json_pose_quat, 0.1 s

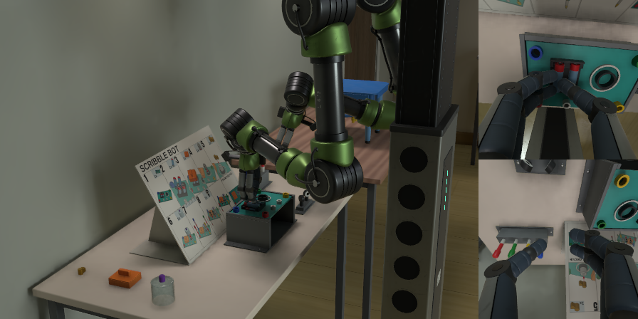R 338 -201 954, 30 4 -95, -14 99 0, 30, tips 0 -24 146, 12 23 146, -12 23 146. L 338 23 887, 0 0 -100, 0 -100 0, 0, tips 0 8 145, 12 -10 146, -12 -9 146. Base. Camera -384 1571 1579, 42 -85 -32, -90 -43 -2
{"right": {"position": [0.338, -0.201, 0.954], "rotation": [0.151, -0.071, 0.986, 0.010], "gripper": 0.030, "thumb": [0.000, -0.024, 0.146], "index": [0.012, 0.023, 0.146], "middle": [-0.012, 0.023, 0.146]}, "left": {"position": [0.338, 0.023, 0.887], "rotation": [0.002, 1.000, -0.002, 0.000], "gripper": 0.000, "thumb": [0.000, 0.008, 0.145], "index": [0.012, -0.010, 0.146], "middle": [-0.012, -0.009, 0.146]}, "base": [0.000, 0.000, 0.000]}

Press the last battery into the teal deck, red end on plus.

{"right": {"index": [0.012, 0.023, 0.147], "middle": [-0.012, 0.023, 0.147]}, "left": {"position": [0.338, 0.023, 0.880], "thumb": [0.000, 0.005, 0.145], "index": [0.012, -0.006, 0.146], "middle": [-0.012, -0.004, 0.146]}}
